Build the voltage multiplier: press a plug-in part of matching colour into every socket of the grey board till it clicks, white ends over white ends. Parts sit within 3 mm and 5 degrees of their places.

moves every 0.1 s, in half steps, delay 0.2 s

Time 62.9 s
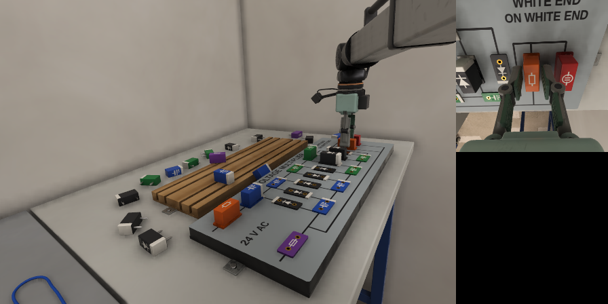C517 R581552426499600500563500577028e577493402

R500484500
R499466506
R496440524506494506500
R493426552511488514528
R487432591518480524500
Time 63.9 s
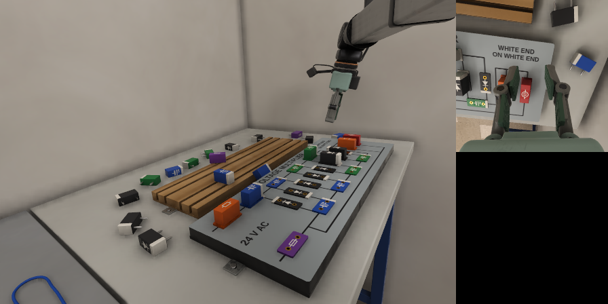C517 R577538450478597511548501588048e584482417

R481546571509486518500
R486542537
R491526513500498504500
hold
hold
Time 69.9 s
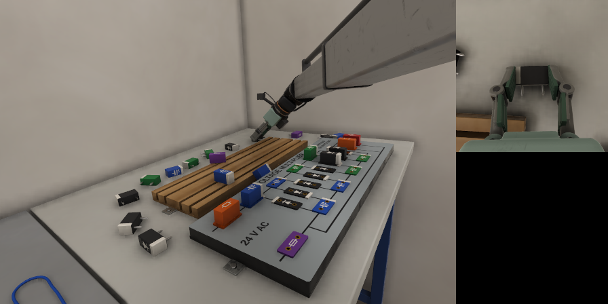C517 R524559490442571541558500582045e555515442

R507430441502466496500
R511438410501446494500
R516454388501432497500
R518472379498426501500
R516506395495436503500
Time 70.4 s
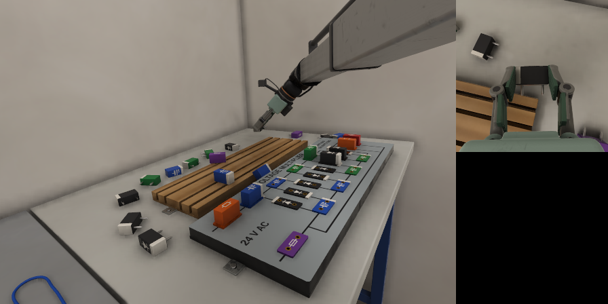C517 R525546478436572528537497593045e558503439

R511536420493450504500
R506548454495470503500
R503544479
R501524494
hold
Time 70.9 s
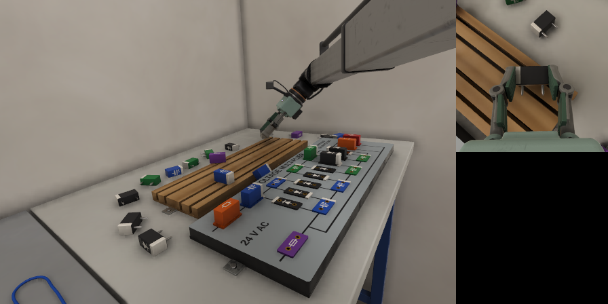C517 R528549460429571500500500600045e565505435

R500504500
hold
hold
R500506500
R500512500
R498514501
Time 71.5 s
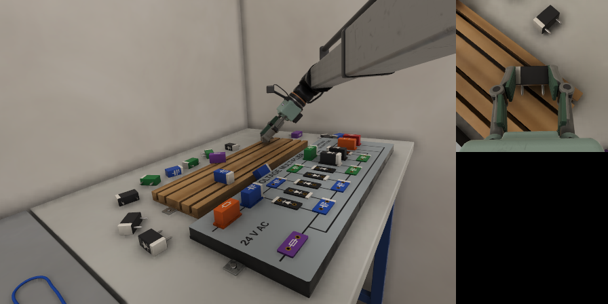C517 R528552460429571499499500600045e565508436

R498510501
hold
R500502500500500500510
R500500500500500500509
hold
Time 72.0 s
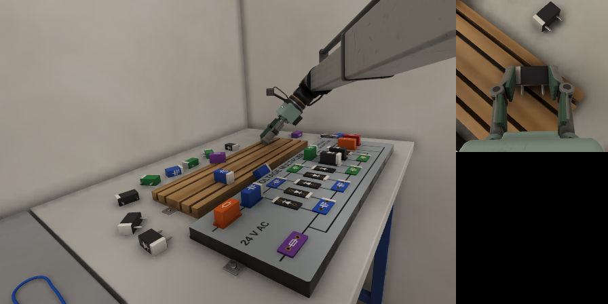C517 R528554460429571499499500600045e565510436

hold
hold
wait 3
R500498500499498491503
R498496501496496479500
R496492500494494457500
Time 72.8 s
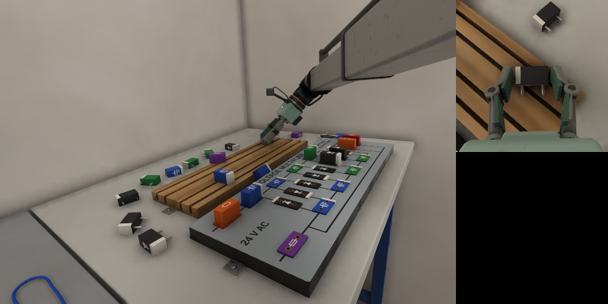C517 R528554460429571499499500600054e565510436

R493490500493492440500
R491488501493494429500
R491490501494494423500
R491492501496496422500
R491492501497496421500
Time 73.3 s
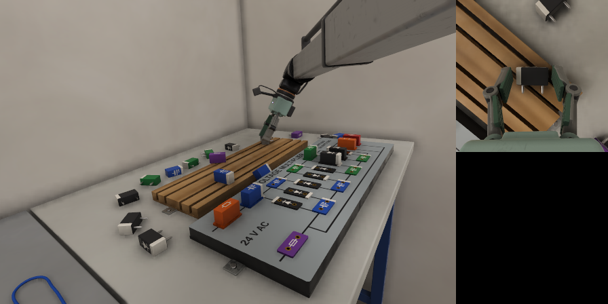C517 R526552460456589493495505600057e551499439

R490494499502498421500
R490494499503498420500
R490496499506498420500
R490496499509498421500
R490500499510498423500
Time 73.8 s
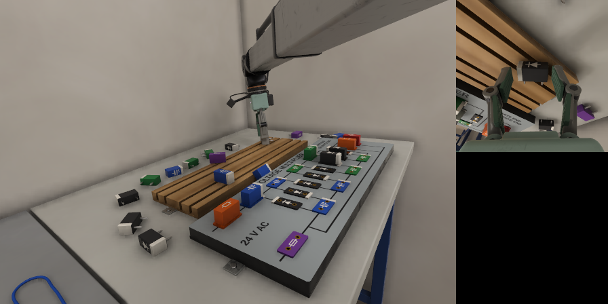C517 R525551460513599492498509600057e519493440

R492500498511496429500
R493500500511496443500
R496500500509498459500
hold
hold
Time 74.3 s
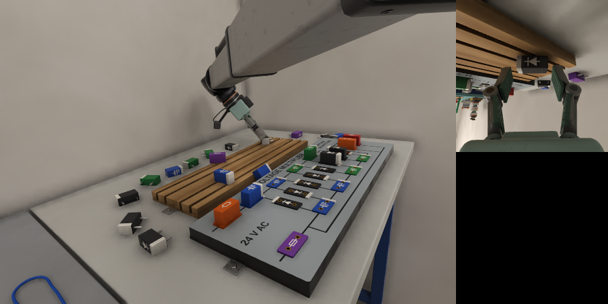C517 R523550460563578499499502600057e492503436

R502500499501500497500
hold
hold
R503506501
R504512500
